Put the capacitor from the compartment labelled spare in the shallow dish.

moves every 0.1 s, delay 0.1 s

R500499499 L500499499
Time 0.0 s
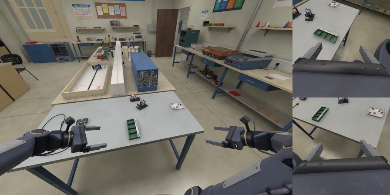C536 R586620336443559557573505569110e569539266 L445615330571553546556498417110e416540239

B501496505
B504486518
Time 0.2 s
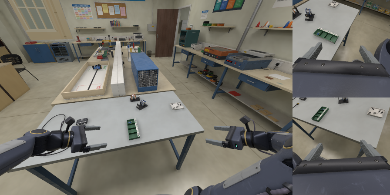C536 R586620336443559557573505569110e569539266 L445615330571553546556498417110e416540239

B509473536
B514461552
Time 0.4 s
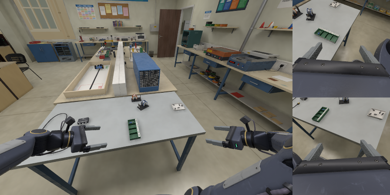C535 R587619336443559557573504568110e569539265 L446615330571553546556498417110e416540240

B517454562
B518450568
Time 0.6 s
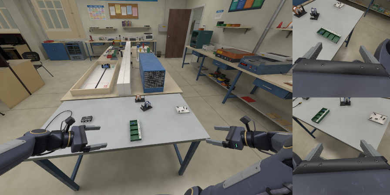C536 R587620336443559557573505568110e568539263 L445615330571553546556498417110e414540239

B519449570
L500500500 B517453564
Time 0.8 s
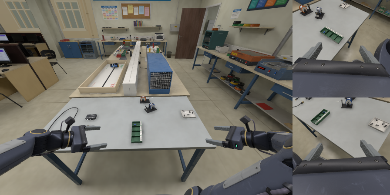C536 R586620336443559557573505568110e568539263 L445615330571553546556498417110e413540240

B514462551
B509472537
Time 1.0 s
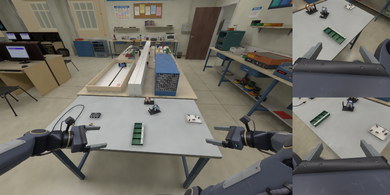C536 R586620336442559557573505569110e567539263 L445615329571554546556498417110e413540239

B505486519
hold
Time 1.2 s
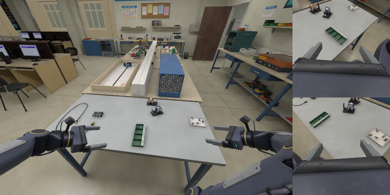C536 R586620335442559557573505569110e568539264 L445615329571554546556497417110e414540238

hold
hold
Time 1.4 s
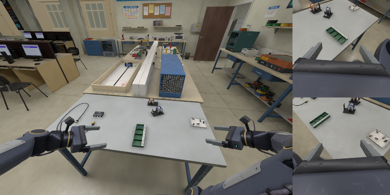C536 R586620335443559557573505569110e569538265 L445615329571553546556498417110e416540238

hold
hold
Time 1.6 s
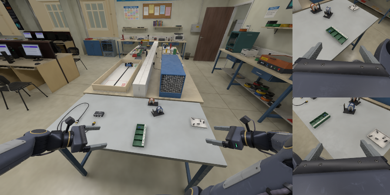C536 R586620336443559557573505569110e569539266 L445615330571553546556498417110e416540239

hold
hold
R492501504500499500481
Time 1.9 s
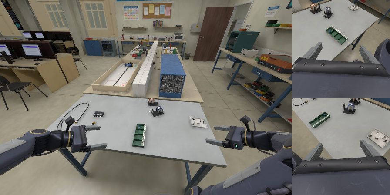C536 R586620336443559557573505568110e569539266 L445615330571553546556498417110e416540239

R483504510500497499463
R470507518500494498500
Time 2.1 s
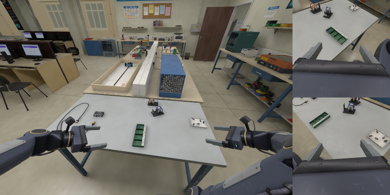C536 R586620336442559557572505569110e569539266 L445615330571553546556498417110e416540239

R460510524499492497460
R454511528499491497467
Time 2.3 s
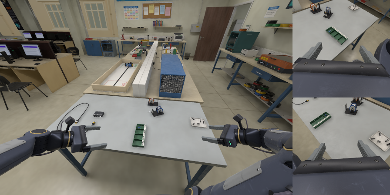C536 R580622340441560555570504572087e569539266 L445615330571553546556498417110e416540239

R453512529499489496462
R451512530499488496500
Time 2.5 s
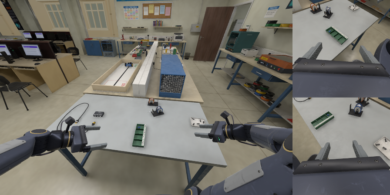C536 R571624346439561550565503576059e571539267 L445615330571553546556498417110e416540239

R453512529499488496472
R452513529499487496500
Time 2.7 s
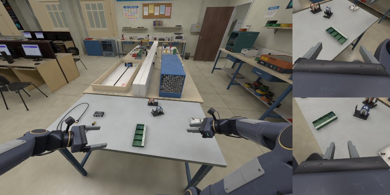C536 R561627352437564544558502581035e573540271 L445615330571553546556498417110e416540239

R452514529499486495500
R453515528499486495500
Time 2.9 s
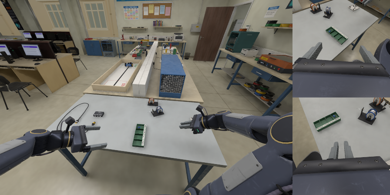C536 R551630358435566537551501586016e575542277 L445615330571553546556498417110e416540239

R452516528500486495500
R452518527500487496500
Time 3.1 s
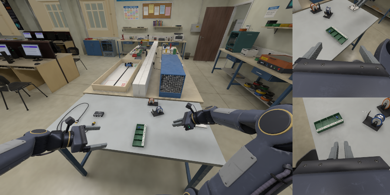C536 R542633364434569530542501591016e576544285 L445615330571553546556498417110e416540239

R453519526499487496500
R453521525499488496500
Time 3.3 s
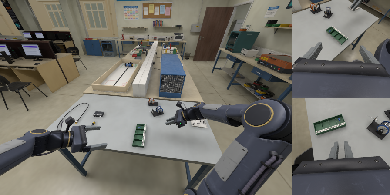C536 R532637370433571524533500594016e576548294 L445615330571553546556498417110e416540238

R454523523499489496500
R457526519500490497500
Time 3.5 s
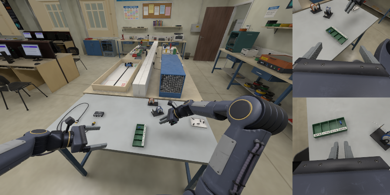C536 R522641375434573516524500597016e573552304 L445615329571553546556498417110e416540238

R461528516500491497500
R472524511500494498500
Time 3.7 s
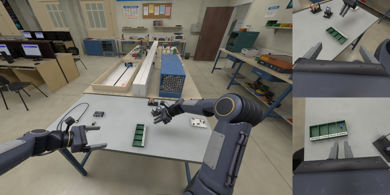C536 R513646380434575511517500599016e569556312 L445615329571553546556498417110e416540238

R483517505500497499500
R493510501
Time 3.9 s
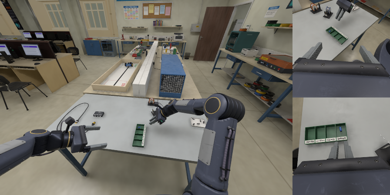C536 R506652382435576507511500599016e566560319 L445615329571553546556497417110e416540238

hold
hold
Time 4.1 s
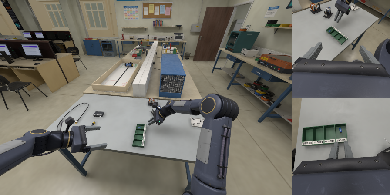C536 R504655383435576506510500599016e565562321 L445615329571553546556498417110e416540238

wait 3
R501498499
hold
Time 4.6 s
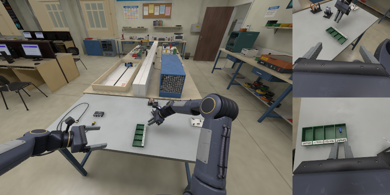C536 R504655383435576507511500599016e565562321 L445615329571553546556497417110e416540238

hold
hold
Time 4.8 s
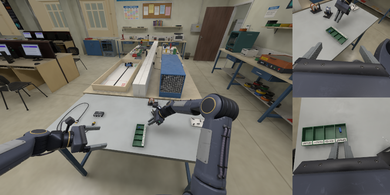C536 R505654383435576507511500599016e565562321 L445615329571553546556497417110e416540238

R492500499
R482502500500499500500
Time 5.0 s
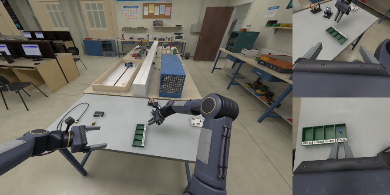C536 R504654383435576507511500599016e565562321 L445615329571553546556497417110e416540238

R468506501
R460510502500498499500
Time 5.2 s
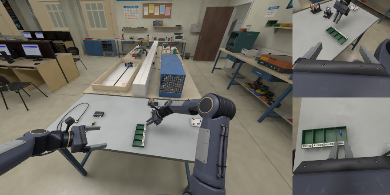C536 R500655383435576506510500599016e563562322 L445615329571553546556498417110e416540238

R462515502
R471518501501499500500
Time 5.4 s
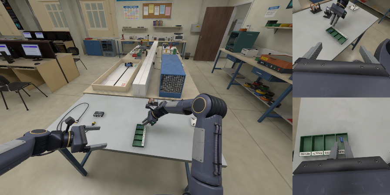C536 R491658384436576505508500600016e559564324 L445615329571553546556497417110e416540238

R483518501
R491516500
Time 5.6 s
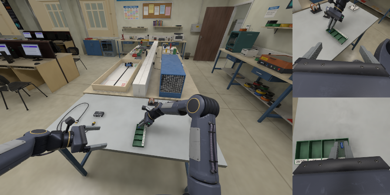C536 R486662384436576505508500600016e555567327 L445615329571553546556497417110e416540238

R496515499500500500500
R498512499
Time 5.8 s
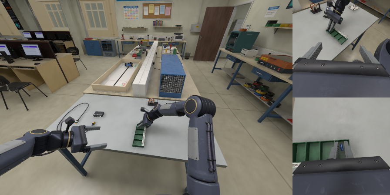C536 R484665384435576505508500600016e554569329 L445615329571553546556497417110e416540238

R499508499
hold
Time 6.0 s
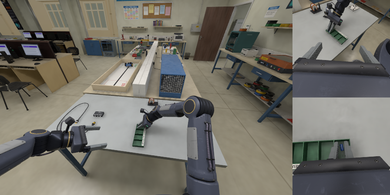C536 R484668384436576505508500600016e553571331 L445615329571553546556497417110e416540238

hold
R501499499500500500484
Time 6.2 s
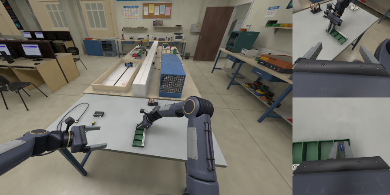C536 R484668384435576505508500600016e553571331 L445615329571553546556498417110e416540238

hold
hold
